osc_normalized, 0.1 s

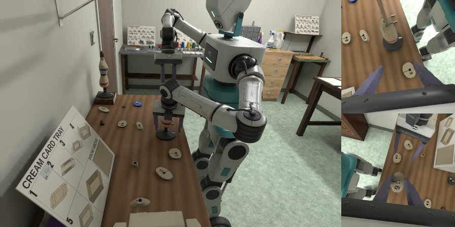R 349 65 278, -3 39 -92, 100 8 0, 40. L 358 211 141, -6 -38 -92, -98 17 0, 93. Base. Camera 472 1015 667, -13 -87 -48, -99 11 7

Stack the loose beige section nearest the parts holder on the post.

[-0.001, -0.001, -0.040, 0.000, 0.000, 0.000, 0.53, 0.000, 0.000, 0.000, 0.000, 0.000, 0.000, -0.46, 0.000, 0.000, 0.000]
